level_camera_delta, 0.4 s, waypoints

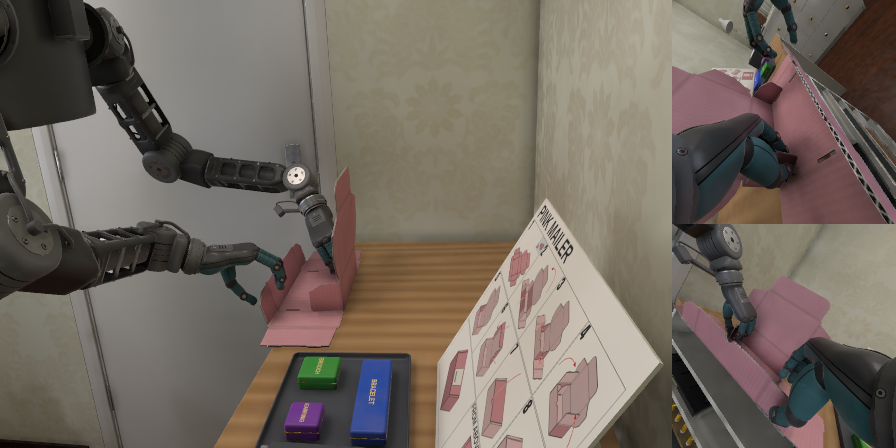R -166 404 957, 45 88 14, 85 -47 22, 44, tips 15 18 124, 21 76 125, 4 77 125, -12 77 122. L -28 445 1158, 42 91 1, -6 1 100, 0, tips 18 -43 122, 22 -55 123, 5 -53 124, -12 -53 120. Base. Camera 1283, -2 28 96, 100 7 0

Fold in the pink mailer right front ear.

R498516496499498499499t500501500i500500500m500499500r500500500 L499515503501500501500t501480490i498512496m500504498r500500500 B500500500
